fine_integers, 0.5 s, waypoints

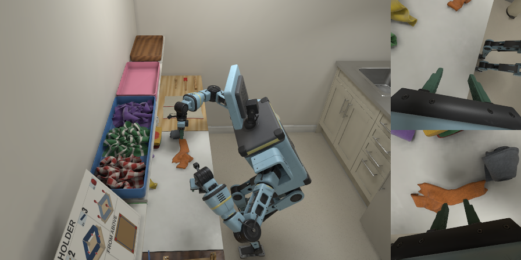R 518 -267 104, 0 19 -98, -9 -98 -19, 35. L 430 271 191, 3 -42 -91, -100 -8 0, 60. Base. Camera 518 1239 1348, -5 -78 -62, -100 5 2
51814,-26749,10429,-29442,1256,165,3541,42965,27097,19116,20668,-19033,4551,6008,0,0,0

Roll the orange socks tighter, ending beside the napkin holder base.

54318,-18899,9852,-30175,6383,94,3541,42980,27110,19108,20664,-19030,4559,6008,-8,15,0
